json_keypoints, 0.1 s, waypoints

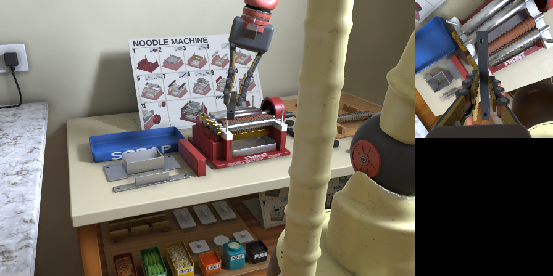R 456 83 176, 9 21 -97, -41 -88 -22, 16. Camera -359 430 432, 87 -30 -38, -32 -95 0
{"arm": {"points": [445.0, 58.3, 292.7, 463.5, 98.8, 179.8, 448.6, 67.1, 171.8]}}

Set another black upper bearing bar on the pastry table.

{"arm": {"points": [401.6, 52.8, 265.7, 431.5, 81.4, 152.0, 410.0, 61.5, 145.3]}}
